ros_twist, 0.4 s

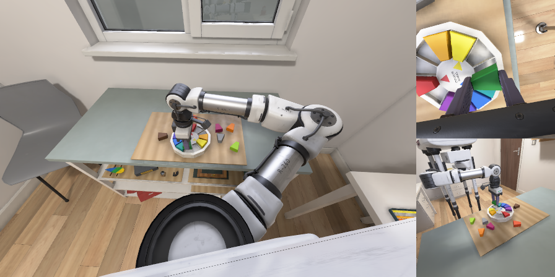R 608 15 81, 0 0 -100, -98 22 0, 42. Camera 244 -12 555, 61 -10 -79, -16 -99 0

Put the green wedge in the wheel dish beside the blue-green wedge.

twist: {linear: {x: -0.002, y: -0.001, z: -0.058}, angular: {x: 0.00, y: 0.00, z: 0.00}}
gripper: {position: 0.036}
